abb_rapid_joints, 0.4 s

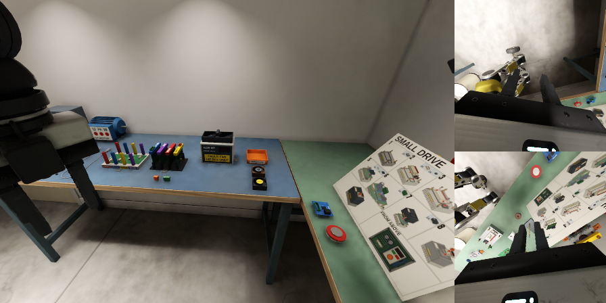R joints 127 57 -103 86 -71 109 -34, 440 -341 376, 0 1 -100, 90 -44 0, 18. L joints 131 74 -91 135 -54 108 -48, 250 261 336, 0 0 -100, 91 -42 0, 42. Torso joints 425. Base. Camera 129 18 524, 85 17 -50, 19 -98 0
T_ROB_R: MoveAbsJ [126.8,56.6,-103.0,85.6,-70.8,109.3,-34.0], vmax, fine, tool0;
T_ROB_R: g_MoveTo 17.6;
T_ROB_L: MoveAbsJ [130.8,73.7,-91.2,134.6,-53.9,107.9,-48.4], vmax, fine, tool0;
T_ROB_L: g_MoveTo 42.1;
Set_torso [425.1];
Set_base [0.0,0.0,0.0];

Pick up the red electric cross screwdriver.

T_ROB_R: MoveAbsJ [126.9,56.7,-102.9,85.7,-70.8,109.3,-33.9], vmax, fine, tool0;
T_ROB_L: MoveAbsJ [130.9,73.7,-91.1,134.7,-53.8,107.9,-48.4], vmax, fine, tool0;
Set_base [109.9,0.0,-0.4];
